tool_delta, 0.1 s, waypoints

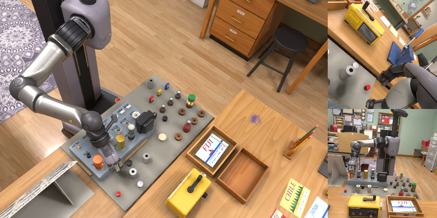R -86 932 380, 0 100 0, 62 0 -79, 38, tips 12 14 104, 20 64 105, 5 64 105, -8 34 55. Base. Camera 1089, 9 82 56, 99 -11 0

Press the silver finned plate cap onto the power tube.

R547571533500499537501t500500500m500500500r500500501 B500501500
